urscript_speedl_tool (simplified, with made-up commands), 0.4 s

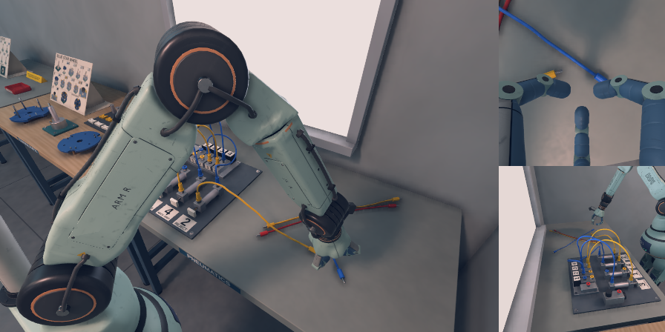R 216 610 424, 30 91 27, 26 20 -94, 30, tips 0 -23 133, 20 12 132, -20 12 132. Base. Camera 693, 0 60 80, 100 1 0

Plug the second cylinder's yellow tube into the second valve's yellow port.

speedl(in_tool([-0.015, -0.019, -0.013, -0.12, 0.14, 0.69]), a=5)
rq_move(202)
set_thumb([0.000, 0.000, 0.000])
set_index([0.000, 0.000, 0.000])
set_middle([0.000, 0.000, 0.000])
set_base([0.000, 0.000, 0.000])
